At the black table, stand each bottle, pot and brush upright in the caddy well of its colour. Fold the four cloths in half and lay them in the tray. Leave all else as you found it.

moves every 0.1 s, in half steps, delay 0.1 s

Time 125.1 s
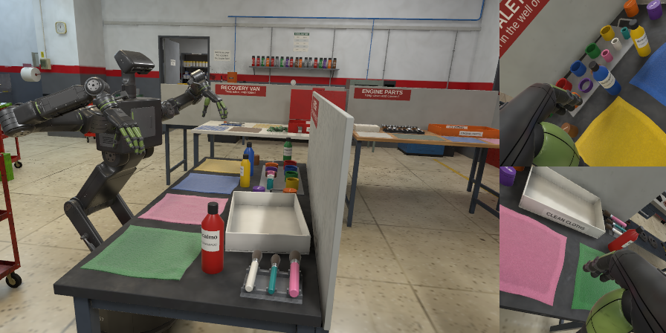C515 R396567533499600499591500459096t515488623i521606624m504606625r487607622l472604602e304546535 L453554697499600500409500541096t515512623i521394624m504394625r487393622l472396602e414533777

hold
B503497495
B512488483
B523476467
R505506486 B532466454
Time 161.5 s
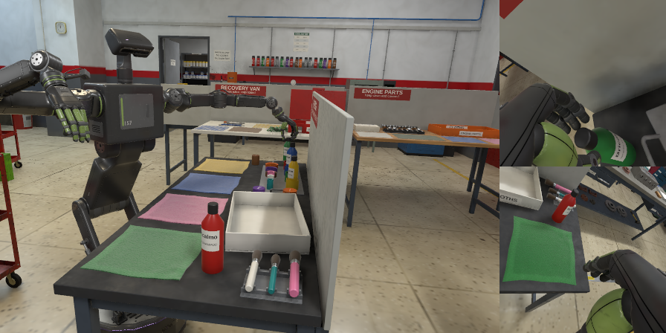C515 R373549493499600500578501438096t515488623i521606624m504606625r487607622l472604602e283529516 L556586725500600501400500491036t515479624i521428625m504429625r488428621l472429609e456534721

Lt500496500i500504500m500505500r500504500l500505500
Lt500496500i500504500m500505500r500504500l500505500
Lt500496500i500504500m500505500r500504500l500505500
Lt500496500i500504500m500505500r500504500l500505500
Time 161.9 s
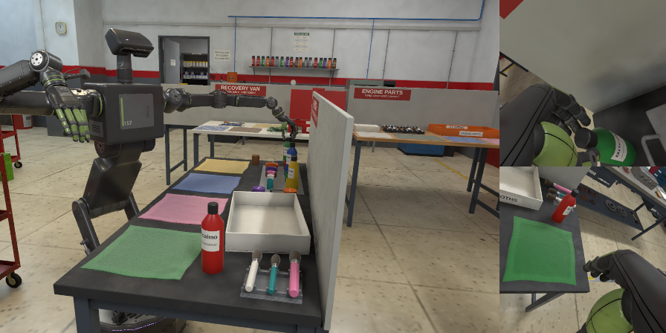C515 R373549493499600500578501438096t515488623i521606624m504606625r487607622l472604602e283529516 L556586725500600500400500491027t515475624i521432625m504435625r488433621l472435609e456534721

Lt499496500i500504500m500506500r500504500l500505500
Lt499501500i500504500m500500499r500504500l500505500
Li500504500r500504500l500505500
Li500504500r500504500l500505500
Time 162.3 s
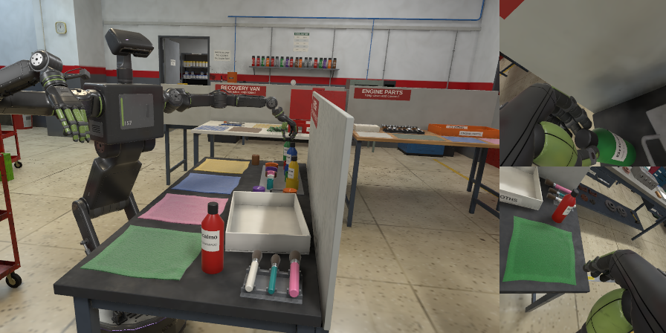C515 R373549493499600500578501438096t515488623i521606624m504606625r487607622l472604602e283529516 L556586725500600501400500491021t515474625i521437625m503438626r488438621l472441609e456534721

Lt500498500i500501500m501501500r500504500
Lt501490498i500503499m501503499l501497500
Lt501485497i499505498m501504499
Lt501484496i499507498m500505499
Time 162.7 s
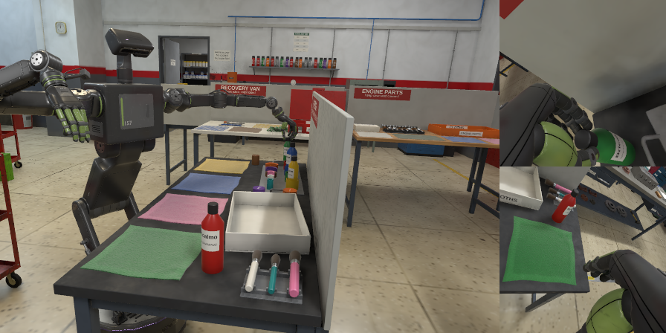C515 R373549493499600500578501438096t515488623i521606624m504606625r487607622l472604602e283529516 L556586725500600500400500491021t515474624i521439625m504437625r488443621l472445609e456534721

Lt501485496i499508497m500506498
Lt501485496
Li500509497
Lt501485495
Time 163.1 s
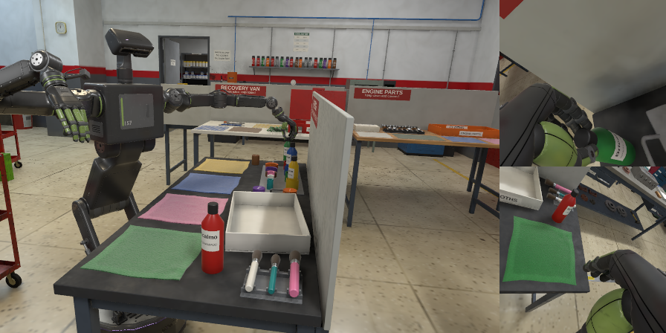C515 R373549493499600500578501438096t515488623i521606624m504606625r487607622l472604602e283529516 L556586725500600500400500491018t515471624i521439625m504437626r488443621l473441609e456534721

Lt501484495m500507497
L500494500i499509497
L498484500t501483495i499510497
L498472499m501507497
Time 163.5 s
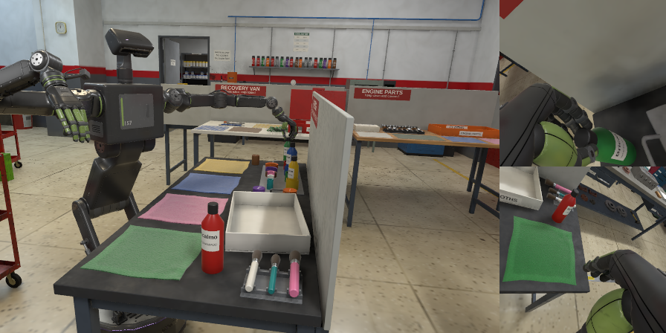C515 R373549493499600500578501438096t515488623i521606624m504606625r487607622l472604602e283529516 L557586725500600500400500491018t515471624i521439625m503437625r488443621l473441609e457535721

L498454499t501481494i499511496m501508497
L496440499t501480494i499512496
L494434493t501478493i499513495m501510496r500501500l500502500
L490436486
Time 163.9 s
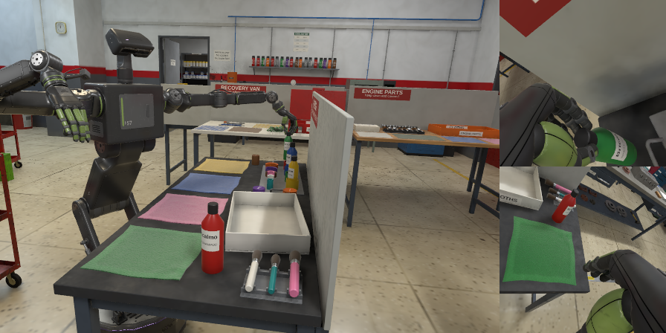C515 R373549493499600500578501438096t515488623i521606624m504606625r487607622l472604602e283529516 L556577725500600500400500491018t515471624i521439625m504437625r488443621l473441609e457534721

L482450470500502500500
L472466456500504500500
L465484443500504500500e471456522
L460490434498506500500
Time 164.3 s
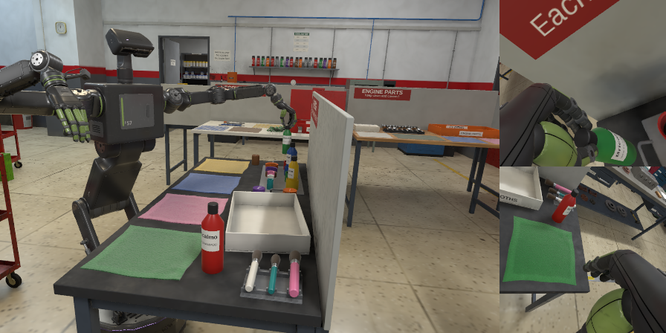C515 R373549493499600500578501438096t515488623i521606624m504606625r487607622l472604602e284529516 L552568716500600501400500493018t515471624i521439625m504437625r488444621l473443609e452527724

L459494430498506500500
L460492432500506500500
L462494431500506502500
L464492431
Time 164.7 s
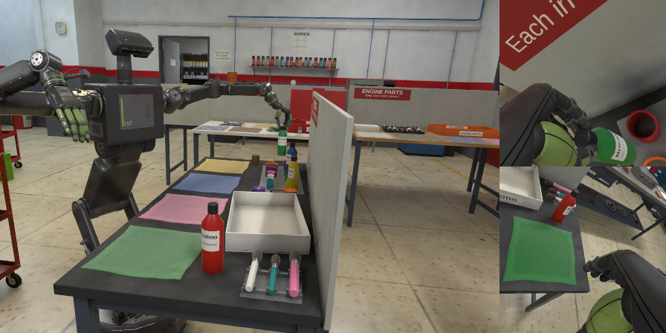C515 R373549493499600500578501438096t515488623i521606624m504606625r487607622l472604602e284529516 L544567701500600501400500497018t515471624i521439625m504437625r488444621l473443609e447520727

L466492432498506500500
L468492430500508500500
L471492429500506500500
L475494428500506500500
